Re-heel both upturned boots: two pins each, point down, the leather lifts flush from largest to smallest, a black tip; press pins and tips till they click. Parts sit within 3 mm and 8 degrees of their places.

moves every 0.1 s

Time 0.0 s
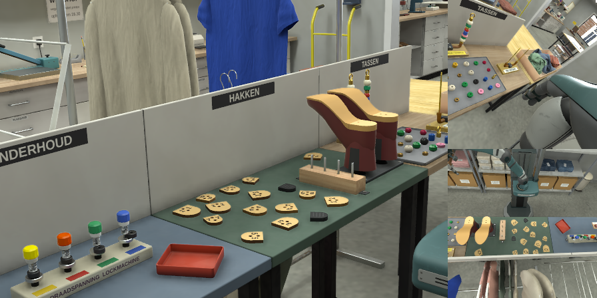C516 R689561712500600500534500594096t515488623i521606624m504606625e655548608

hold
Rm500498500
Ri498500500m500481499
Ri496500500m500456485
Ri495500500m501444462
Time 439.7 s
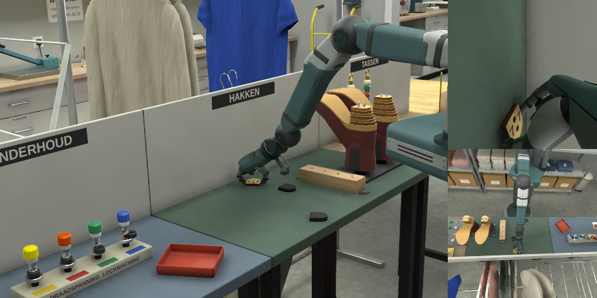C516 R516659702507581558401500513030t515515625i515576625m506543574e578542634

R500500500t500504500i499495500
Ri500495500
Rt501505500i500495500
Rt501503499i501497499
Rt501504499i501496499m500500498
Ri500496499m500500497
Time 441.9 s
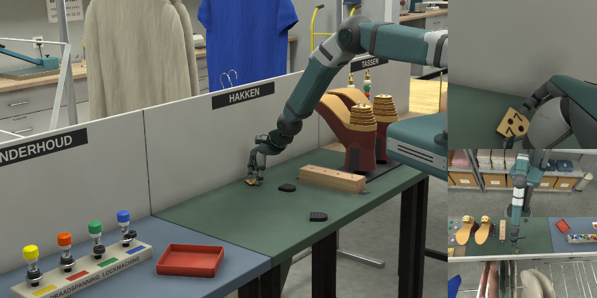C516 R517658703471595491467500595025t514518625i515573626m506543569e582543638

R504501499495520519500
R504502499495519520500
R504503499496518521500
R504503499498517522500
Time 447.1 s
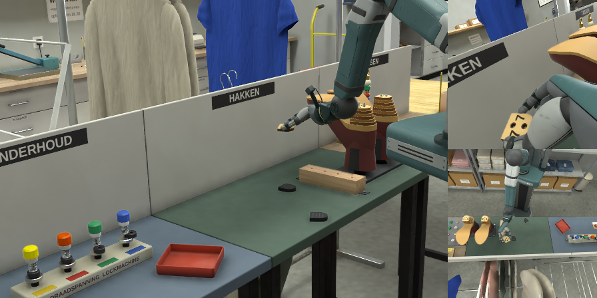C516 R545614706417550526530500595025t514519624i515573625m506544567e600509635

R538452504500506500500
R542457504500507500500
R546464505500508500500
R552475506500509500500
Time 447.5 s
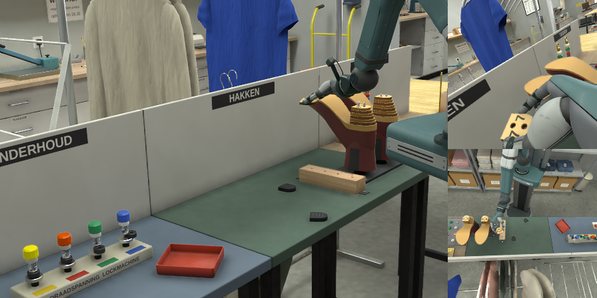C516 R563595708420550534540500592025t514518624i515572625m506544567e613494626

R557486506500511500500
R560494507500511500500
R560499507500512500500
R556504506500511500500
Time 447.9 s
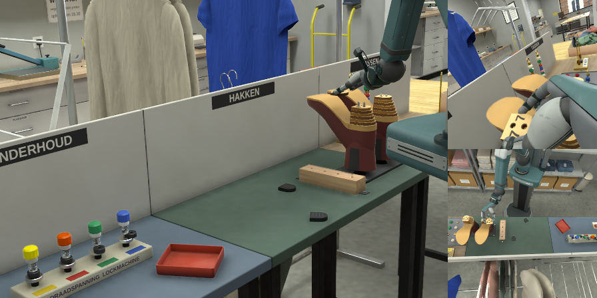C516 R588591710427550547554500584025t514518624i515572625m506544567e623489623

R548507506500510500500t502505500
R531513504
R514515502500503500500
R505510501
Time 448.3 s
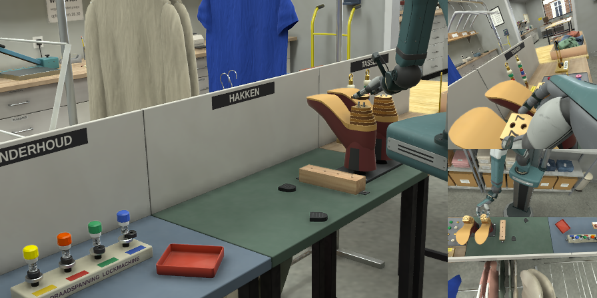C516 R602596712432550554562500578025t516518624i515572625m506544567e627491627

hold
hold
R500500500
R500501500
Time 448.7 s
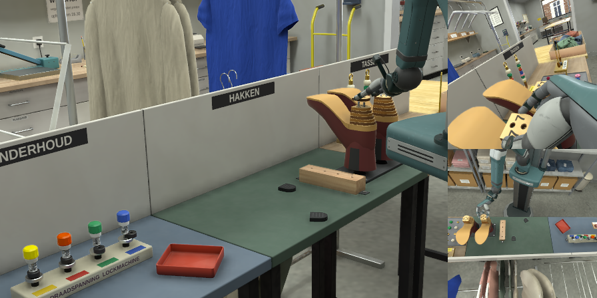C516 R602597712432550554562500578025t516518624i515572625m506544567e627492628

R500501500499500500500
R500501500497501502500t500505500i501496500m500499501
R500501501496502503500
R501503501495502504500
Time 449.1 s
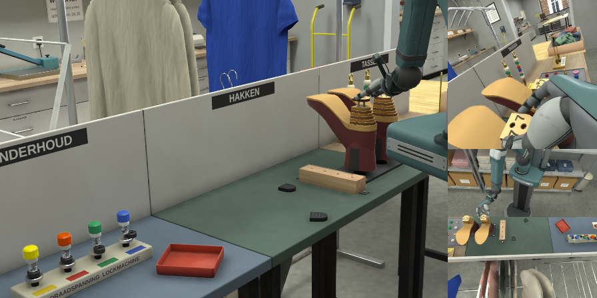C516 R602597712431550553563505577025t516518625i515573626m506544568e627491628

R501505501496502503500
R500506500
R500507500
R500506500
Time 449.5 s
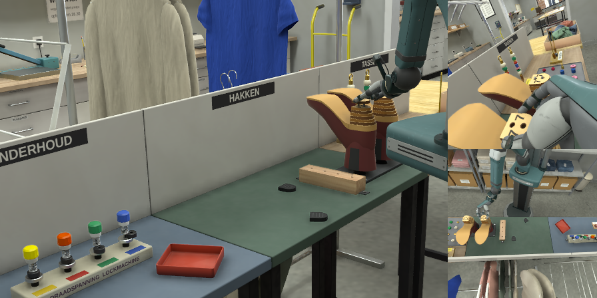C516 R602600712431550553564509576025t516518625i515573626m506543568e627492629

R500504500
R500502501t499504499
hold
hold
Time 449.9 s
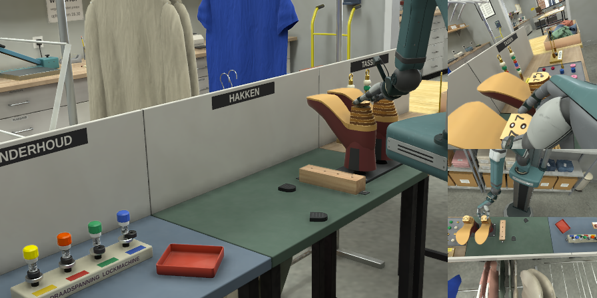C516 R602601712431550553564509576025t515518625i515572626m506543568e627493630

R500500500t500503499i500497499
R500498500t500501500i500499500
R500494500t500499500i500501500
R500490500t500497500i500503500
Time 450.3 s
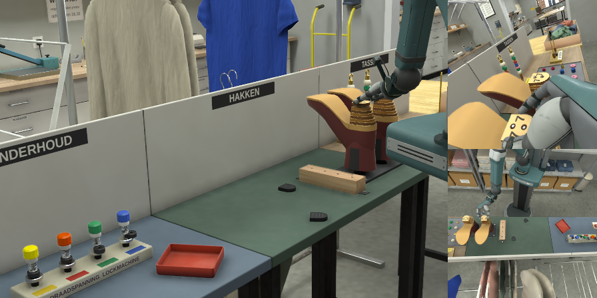C516 R602600712431550552564509576025t515518624i515573626m506543568e627492629

R500492499t500496500i500505500
Rt500498500i500505500m500500502
Rm500500504
Rm500500505
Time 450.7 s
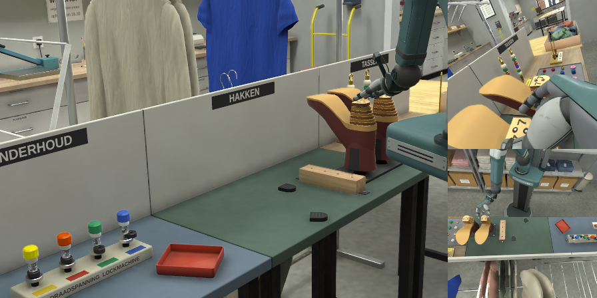C516 R602598712431550552564509576031t515515624i515578626m506543570e627491627

R500499500t500507500i500493500m500500504
R500499500498499498500t500504500i500497500
R500499501497498495500t501515498i501486498m500500499
R500498501495496491500t500504500i500494500m500500501
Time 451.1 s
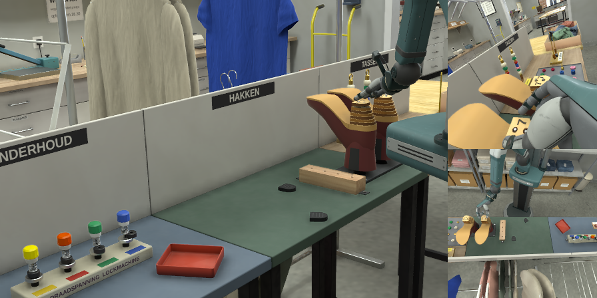C516 R602598712432553550563509577022t515521624i516572625m506543573e628490626

R499498501492493487500t500503500
R499497501491490483500t499501501i499498501
R499497501491488482500
R499497502493487482500t500502500
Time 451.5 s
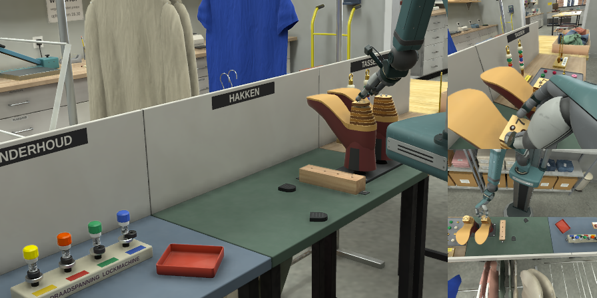C516 R602598712439571536556505583015t515525624i515567626m506543574e629486621

R499498502495487483500t501513497i502486496m500500498
R499499501496489487500t500502500i500500499m500501500
R499500500498492491500
R500503500499495495500m500500501
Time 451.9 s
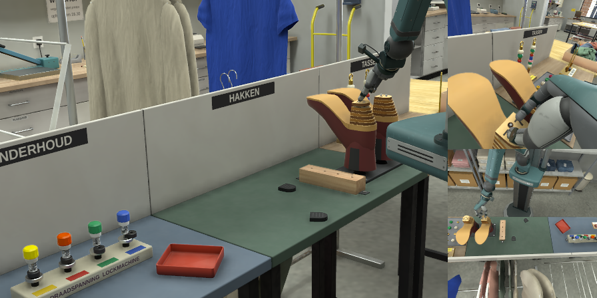C516 R602598712453586520540501592008t515530624i516563624m506544574e629485620

R500508500
R500509500500500500500i500501501
R500509499t500499500
R501508499
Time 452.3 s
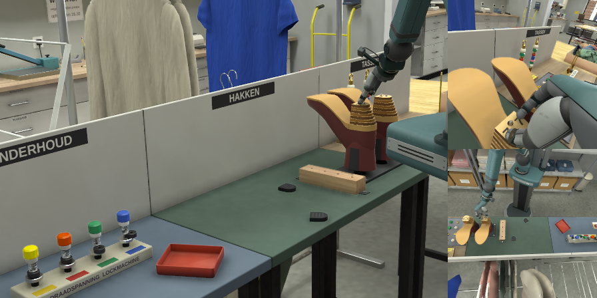C516 R602600712454586520539500592010t516529624i516565625m506543574e628486621

hold
Rt498498500i499501500
hold
R500505499t497492500i498508500
R500497499t497477500i498523500
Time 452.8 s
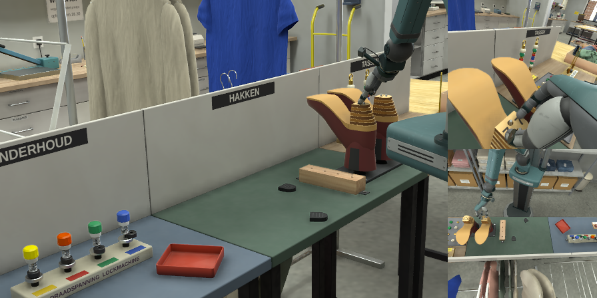C516 R602600712454586520539500592014t516526624i515567625m506543574e628486621

R498487497t497472499i499528499
R489483483501498502500t499482500i500520499
R479488466502497503500t501496500i501503500
R472499456502495504500t501504501i501495501
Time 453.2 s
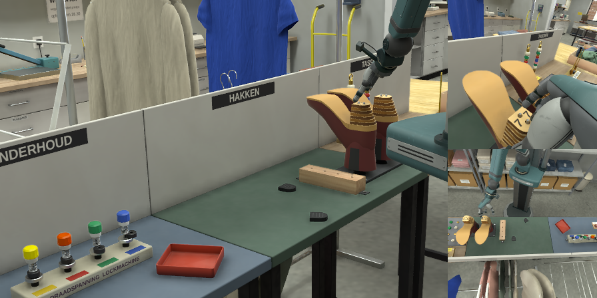C516 R596594702451585519536499593046t515505624i515589625m506543574e628482614

R469510453501494504500
R469523455501494505500
R470533458501494505500t500501500
R471538459500493504500
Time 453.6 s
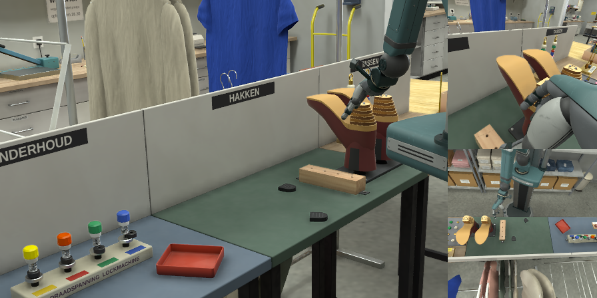C516 R584605683444581516527500596041t515508625i515585626m506543574e622483613

R471539460500492504500
R471538460501492504500
R471537459501492505500
R471537459500491505500
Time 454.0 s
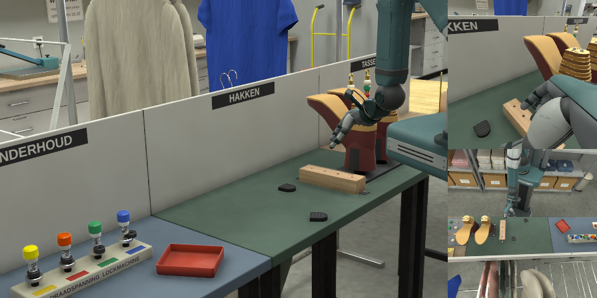C516 R572621666437577510515500599041t515509625i515585626m506543574e609493623

R472537459500491504500
R475536456500490505500
R478535453500490505500
R484535451500490503500
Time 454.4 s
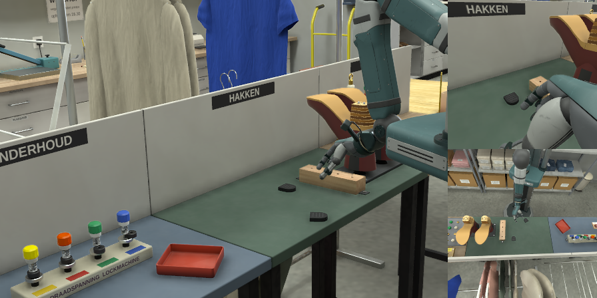C516 R561637646432573501501500600041t515509625i515585626m506543574e591511629

R488534451500489502500
R492533458499491502500
R494532467499493502500
R496527480500495501500
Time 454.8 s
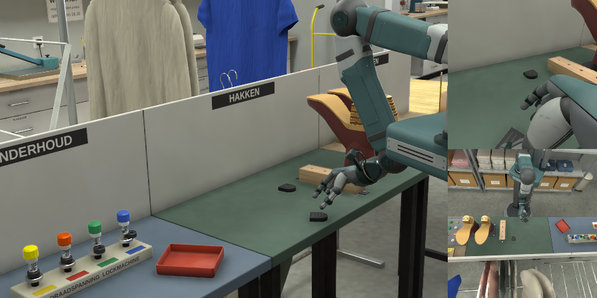C516 R558651630431572492489500599041t515509625i515585626m506543574e576532628

R498519491
R499510498
hold
hold
hold
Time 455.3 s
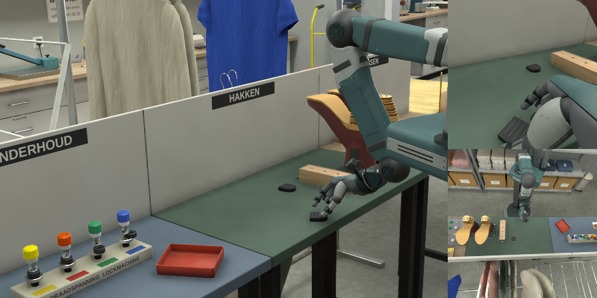C516 R558655629431572491487500599041t515509625i515585626m506543574e574538628

R500504499t500503500i500496500
R500509498
R500509499500500500500i500496500
R500507500t500503500i500496500
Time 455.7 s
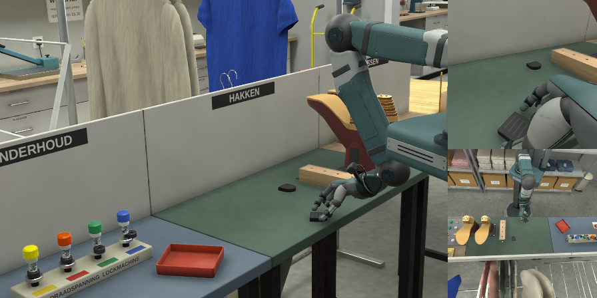C516 R558658628431572491487500599036t515511625i515582626m506543574e573541628

R500505500t500503500i500495500
Rt500503500i500495500
Rt500503500i500495500
Rt500504500i500494500
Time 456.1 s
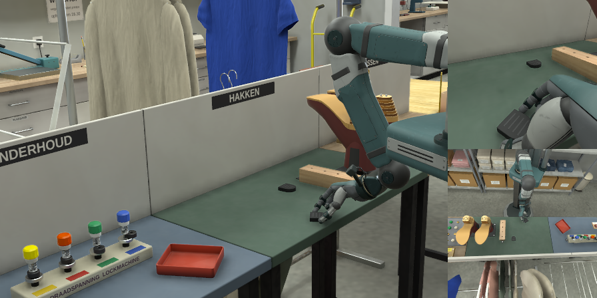C516 R558659628431572491487500599031t515514625i515576626m506543574e573543628

Rt500504500i500494500
Rt500505500i500494500
Rt500502499i500497499
R500499500500500499500t500504499i500496499m500500498
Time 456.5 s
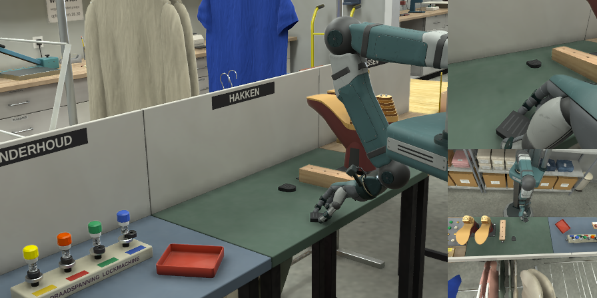C516 R558659628431572491487500599027t516516625i515572626m506543574e573543628

R500499500500498497500t500506499i500494499m500500497
R499498500501497494500m500500497
R498498500502494490500m500500497
R498498501503490486500
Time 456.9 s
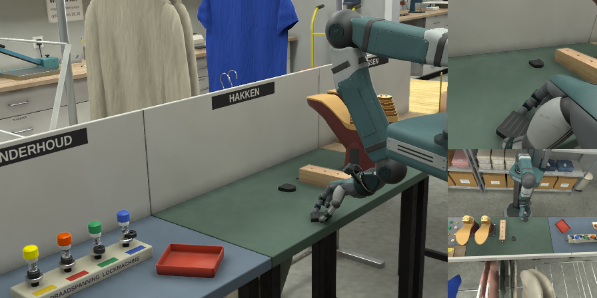C516 R558658628438578489482500598026t515516624i515572626m507543571e573537627

R497498500505487484500t500505500m500500497
R497498500505486483500
R497498500504487485500
R498498500504489489500
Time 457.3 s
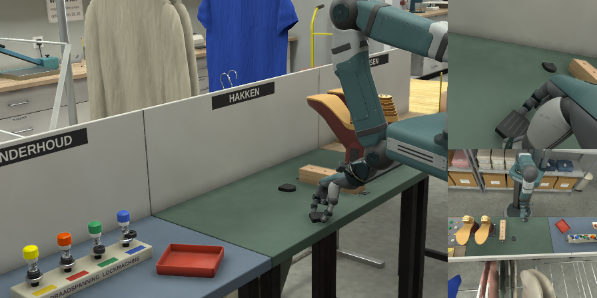C516 R557658628458589485465500594027t515516625i515571626m507543568e575526624

R499499500503492493500
R499500500502495496500
hold
hold
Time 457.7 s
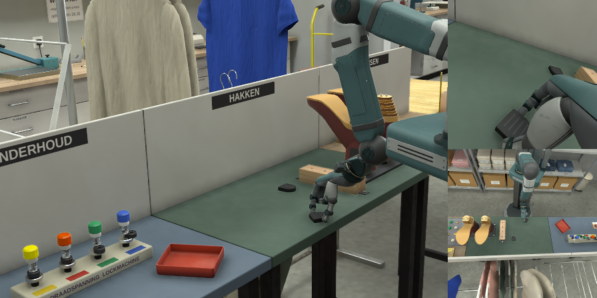C516 R557658628469594484455500590027t515516625i515571626m507543568e576524623

R500499501t500504499i501496499
R500498501t500501500i500499500
R501493500500501501500t500499500i500501500
R501489500499503502500t500497500i500503500
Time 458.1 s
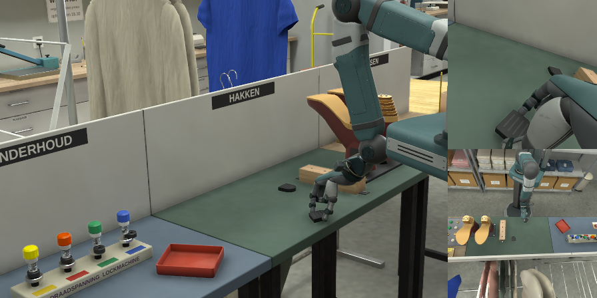C516 R557657628468593485456500590028t515515624i515572626m507543568e577522623

R500491500497507506500t500495500i500505500
R500497500496510509500t500490500i500513500m500500503
R501501500496510510500t500495500i500511500m500500504
R501501500497508509500t500499500i500507500m500500505
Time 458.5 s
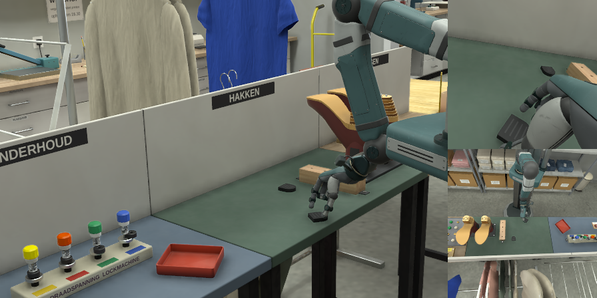C516 R557655629456588485467500595041t515507625i515583626m507543570e576524624

R501500499498506507500
R500500500499503504500m500500502
Ri500499500
R500500500
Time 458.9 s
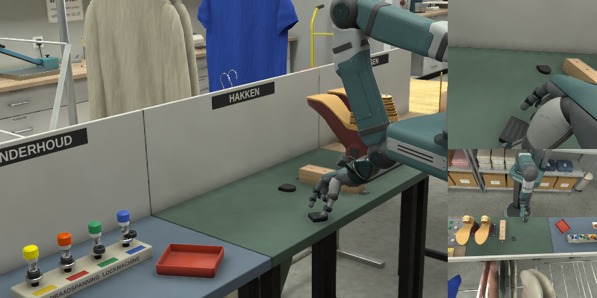C516 R557655628449585486473500596039t515509624i515584626m507543574e575527625

hold
hold
R501505500t500504500i500497500m500500501
R502509500500501500500
R501510500t500504500i500497500
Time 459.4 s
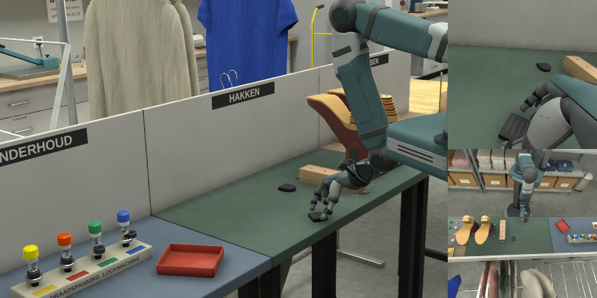C516 R557657628449585486473500596035t515512625i515582626m507543574e575529625

R500508500t500504500i500496500
R500505500500500500500i500495500
Rt500503500i500495500
Rt500504500i500494500
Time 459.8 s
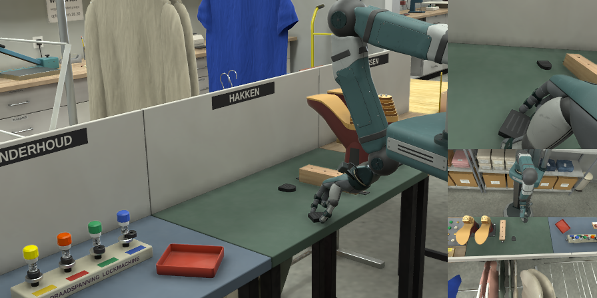C516 R557659628449585486473500596030t515515625i515577626m507543575e574531626

Ri500493500
Rt499504500i500493500
Rt499504500i500493500
Rt499501500i500496499
Rt500505499i501493498m500500498
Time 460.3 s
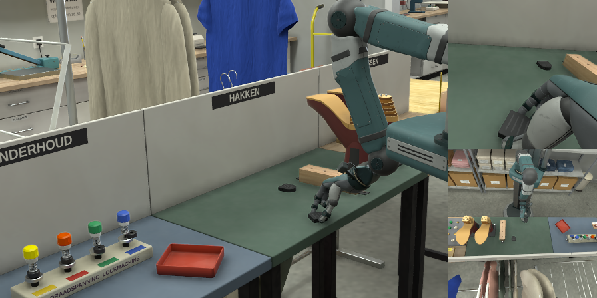C516 R557659629449585486473500596025t515517625i515572626m507543575e574531626

Rt500507499i501492498m500500497
R500500500t500508499i501492499m500500497
R500499500t500506499i500493499m500500497
R500497500i500494499m500500497
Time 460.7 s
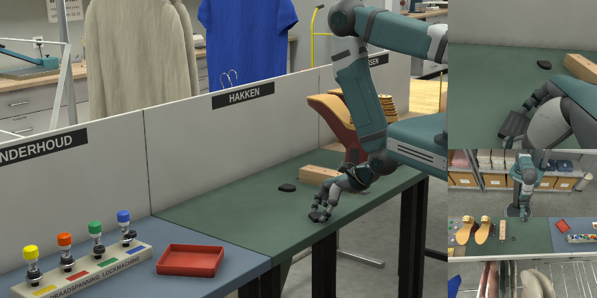C516 R557659628449585486473500596025t515518624i515571626m507543571e574531626

R501489501t500505499i500495499m500500497
R502478504500501500500m500500497
R505467516500505500500
R508461530500509500500
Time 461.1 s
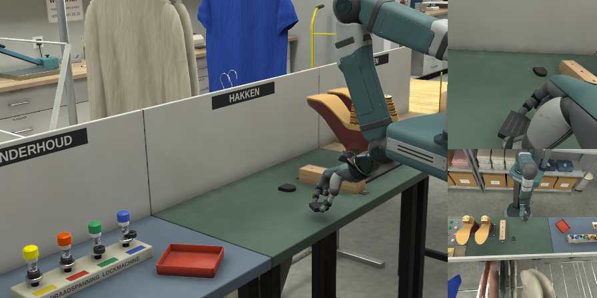C516 R558650631448585487476500597025t515517624i515571626m507543568e579521625

R512461541500511500500
R516462547500512500500
R520463548500513500500
R523463548500513500500
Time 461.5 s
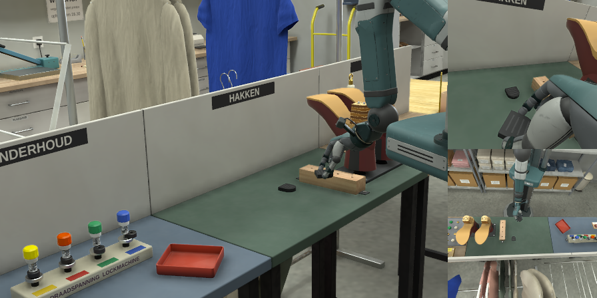C516 R563635648447585495491500600025t515517624i515571626m507543567e596502625

R527463546500513500500
R530462544500513500500t500507500i501494499
R531462541501512499500i501493499m500501500
R532462541501511499500t500508499m500501499
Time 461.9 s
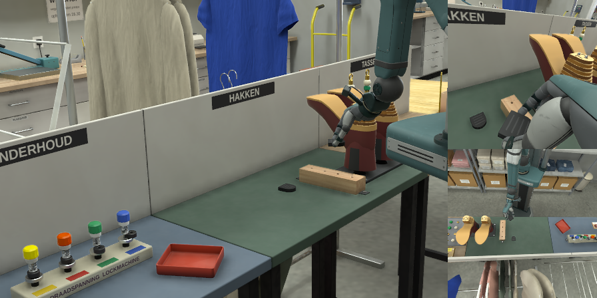C516 R576617670447585506513500599025t515517625i515571626m507544567e613488619

R532462542500511500500t501508499i501492499m500501498
R532462542500511500500
R532461542500510500500m500500498
R532463542500510499500
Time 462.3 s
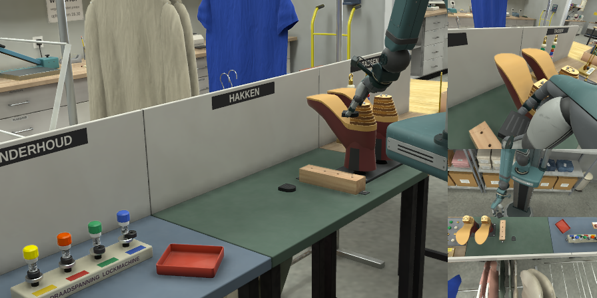C516 R589600688449585515528501596025t515518625i515571626m507545565e625480610

R534472545500510500500
R536482549501510500500
R538491552501510500500t500506499i501493498
R539497553500509499500t500507499i501492498
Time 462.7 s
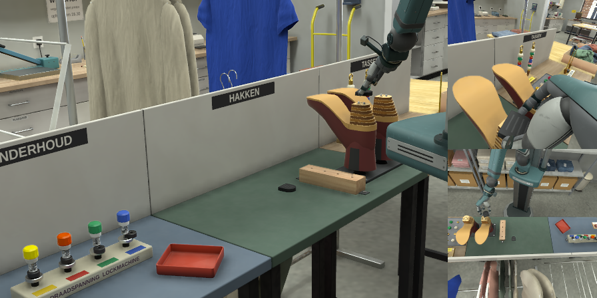C516 R604591708451585522542501591025t515518625i515571626m507544565e630481613

R539500553500509499500
R538501552501508500500
R535503549501507500500i501493499
R531507542501506500500
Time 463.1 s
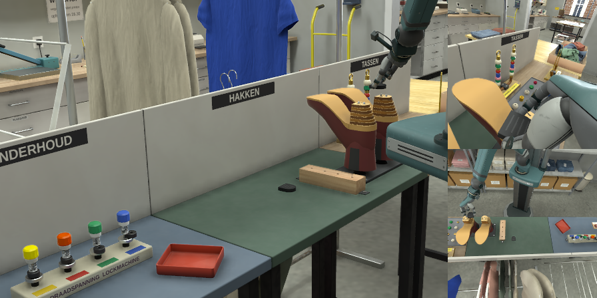C516 R619591731455585527553501585025t515517625i515571625m507544565e634488625

R521513527501504500500
R510516511
R503511502i501494499
R501505500500500500500t500505499i500495499m500500501
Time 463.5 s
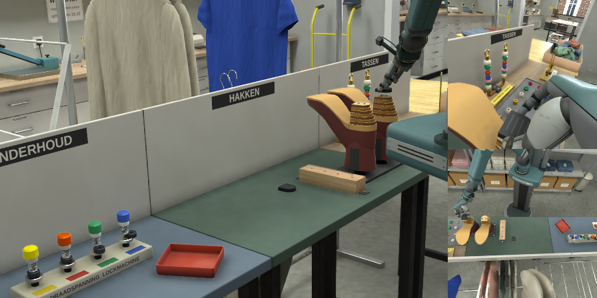C516 R625596738456585529556500583025t515517624i515571626m507544565e636494631

Rm500500502
Rm500500503
hold
R500500500500501501500
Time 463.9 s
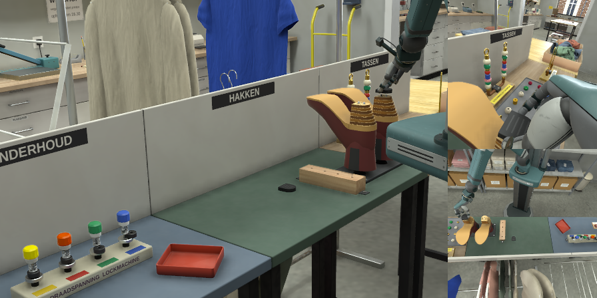C516 R625596738456585529556500583025t515517624i514571625m507544567e636494632

R500500500499502502500
R501501501498503503500
R501502501498505504500
R501502501498505505500
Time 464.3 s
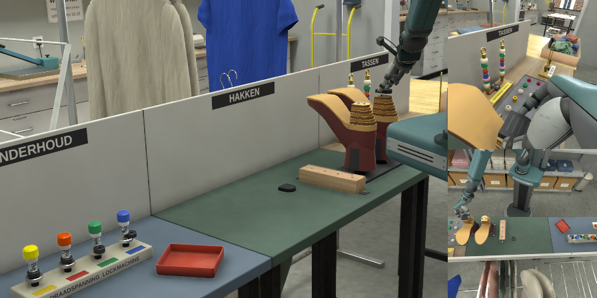C516 R625597738454584529559504581025t515517624i514571625m507544567e636494632

R501502501498505505500
R501504501
R500506500500502501500
R500506500500501501500
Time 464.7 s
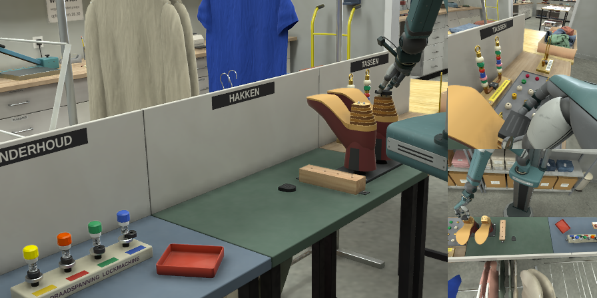C516 R625598739451581531563509577025t515517624i514571625m507544567e636495633

R500506500
hold
R500502500
hold
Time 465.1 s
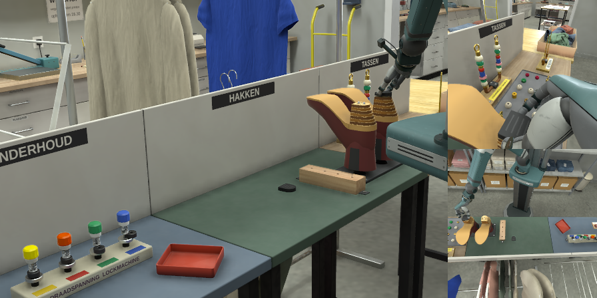C516 R625599739451581531563509577026t515517624i515570625m507544567e636496634

Rt501507500
Rt501506500i501496500
R500500500t500502500i500499500
R500498500t500499500i500501500
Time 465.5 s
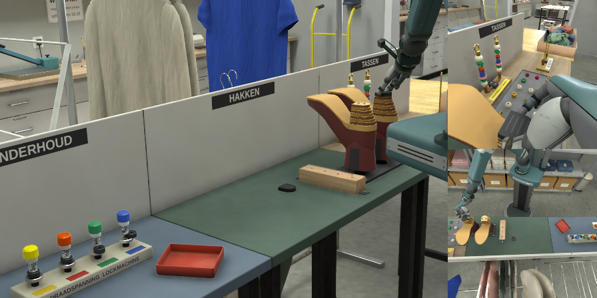C516 R625599738451581531563509577026t516516625i515571626m507544567e636496634

R500492500t500497500i500503500
R500486500t500497500i500503500
R500489500
Rt500501500i500504500m500499503
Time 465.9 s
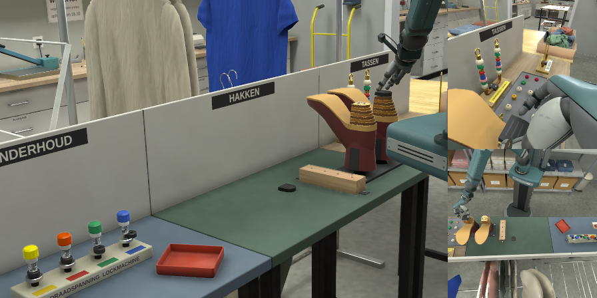C516 R625595738451581531563509577030t515514625i515574626m507544567e636494632

Rm500499504
Rt500502500m500499505
Rt499507500i500493500m500500504
R500500499500498498500t499513500i500487500
